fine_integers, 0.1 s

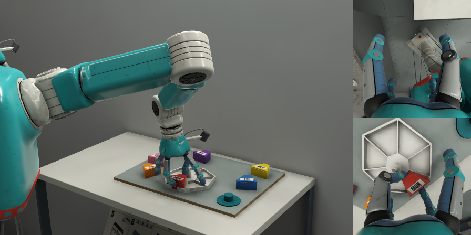R 200 -561 40, 1 -12 -99, -74 66 -9, 38, tips 0 -24 123, 79 0 120, 0 27 123, -80 0 120. L 351 -52 282, 0 0 -100, 0 -100 0, 126, tips 0 73 123, 73 0 123, 0 -73 123, -73 0 123. Base. Camera -1050 -451 621, 95 -8 -31, -9 -100 -3
20007,-56092,3973,12626,-28267,1790,3777,0,-2385,12299,7879,0,12014,0,2732,12329,-7997,0,11959,35077,-5159,28167,-31370,-63,25,12610,0,7273,12311,7281,0,12307,0,-7281,12308,-7280,0,12308,0,0,0

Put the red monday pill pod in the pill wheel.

19975,-56147,3857,12632,-28262,1786,4128,0,-2612,12320,7946,0,11981,0,2958,12337,-7962,0,11977,35091,-5181,28176,-31366,-62,26,12610,0,7274,12311,7281,0,12307,0,-7281,12308,-7280,0,12308,-13,0,1
